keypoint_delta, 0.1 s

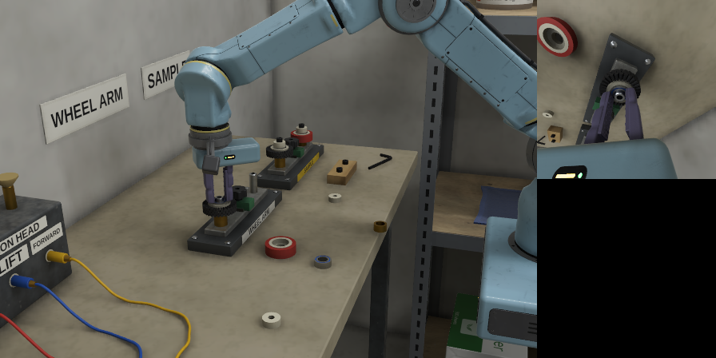R -102 399 970, 0 100 0, -95 0 -30, 19. Camera 1337, -1 36 93, 100 3 0

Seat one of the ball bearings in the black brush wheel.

R500488499
